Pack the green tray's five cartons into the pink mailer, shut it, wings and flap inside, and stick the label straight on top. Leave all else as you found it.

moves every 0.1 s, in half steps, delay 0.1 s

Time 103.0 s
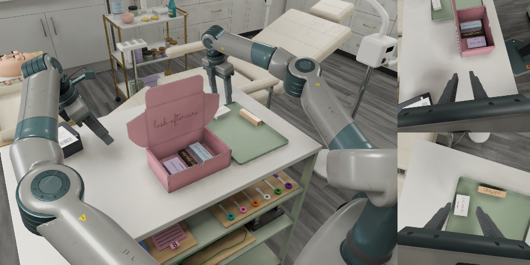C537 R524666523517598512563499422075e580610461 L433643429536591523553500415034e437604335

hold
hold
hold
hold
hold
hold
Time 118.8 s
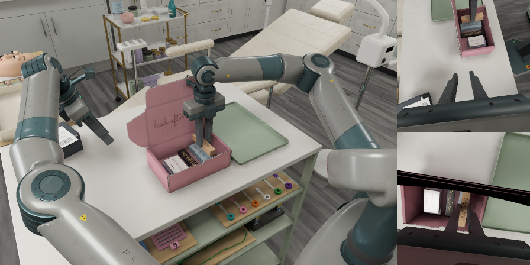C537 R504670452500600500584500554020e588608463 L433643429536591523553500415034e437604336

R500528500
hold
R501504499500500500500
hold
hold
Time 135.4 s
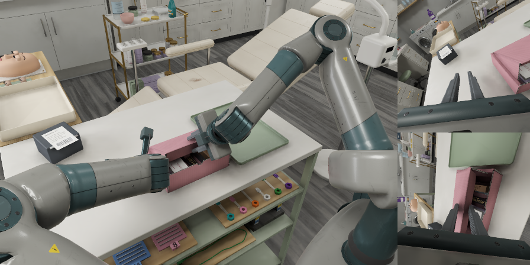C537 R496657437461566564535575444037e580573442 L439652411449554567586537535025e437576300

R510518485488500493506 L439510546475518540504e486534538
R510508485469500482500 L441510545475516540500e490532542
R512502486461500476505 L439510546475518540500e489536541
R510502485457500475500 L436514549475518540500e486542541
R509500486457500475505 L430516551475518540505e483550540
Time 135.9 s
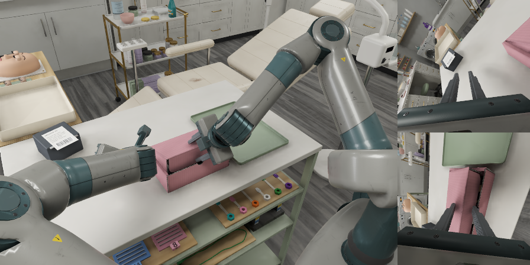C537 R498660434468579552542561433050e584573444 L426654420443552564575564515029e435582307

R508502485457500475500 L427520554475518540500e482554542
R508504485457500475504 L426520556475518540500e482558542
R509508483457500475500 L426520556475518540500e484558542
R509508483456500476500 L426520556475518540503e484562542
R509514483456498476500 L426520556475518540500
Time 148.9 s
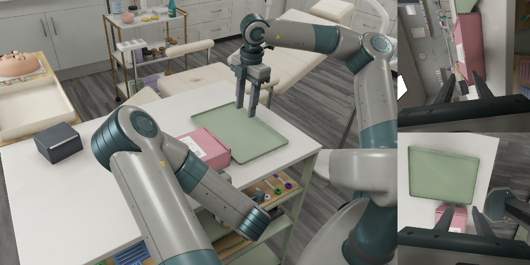C537 R538639459500600500553500415050e621587455 L494661411448524582513597480050e468586355

L500442497e520422454
L502410496e512400428
L500394492e497406412
L500384494e488412402
L499384496e485422399
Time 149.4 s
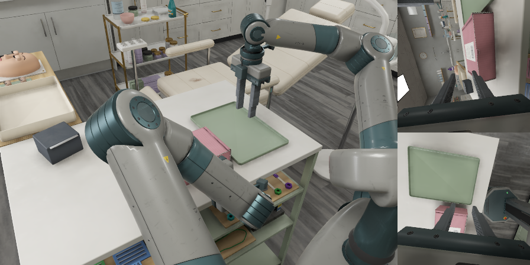C537 R538639459500600500553500415050e621588455 L494645411448524582513597479050e470570342

L500392497e486434406
L502408496501502499500e488450420
L502438496
hold
hold
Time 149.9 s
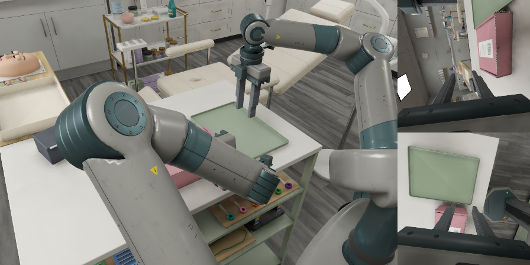C537 R538639459500600500553500415050e621588455 L494629411448524582513597480050e469560328

hold
hold
hold
hold
hold
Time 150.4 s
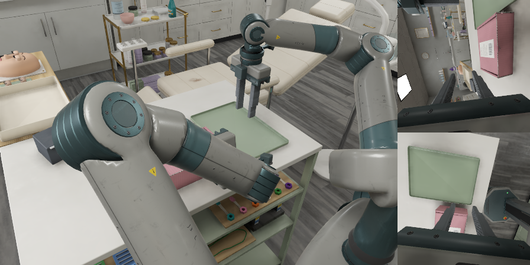C537 R538639459500600500553500415050e621588455 L494628411448524582513597480050e469559327

L500498497
hold
hold
hold
hold
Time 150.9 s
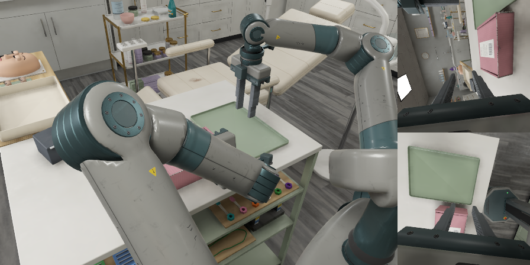C537 R538639459500600500553500415050e621588455 L494628411448524582513597480050e469559327

done
